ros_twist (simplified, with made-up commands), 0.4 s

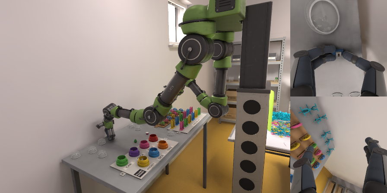R 515 -355 224, 86 -27 -43, 42 -12 90, 126, tips 0 -75 146, 12 74 147, -12 74 147. L 710 176 0, 0 0 -100, 92 -38 0, 14, tips 0 17 129, 12 -15 131, -12 -13 131. Base. Camera -166 953 532, 57 -80 -21, -82 -57 -6

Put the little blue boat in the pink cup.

right_twist: {linear: {x: 0.000, y: 0.000, z: 0.000}, angular: {x: 0.00, y: 0.00, z: 0.00}}
right_gripper: {position: 0.126}
right_thumb: {thumb_x: 0.000, thumb_y: 0.000, thumb_z: 0.000}
right_index: {index_x: 0.000, index_y: 0.000, index_z: 0.000}
right_middle: {middle_x: 0.000, middle_y: 0.000, middle_z: 0.000}
left_twist: {linear: {x: 0.000, y: -0.001, z: 0.023}, angular: {x: 0.00, y: 0.00, z: 0.00}}
left_gripper: {position: 0.000}
left_thumb: {thumb_x: 0.000, thumb_y: 0.000, thumb_z: 0.000}
left_index: {index_x: 0.000, index_y: 0.000, index_z: 0.000}
left_middle: {middle_x: 0.000, middle_y: 0.002, middle_z: -0.002}
cmd_vel: {linear: {x: 0.000, y: 0.000}, angular: {z: 0.000}}
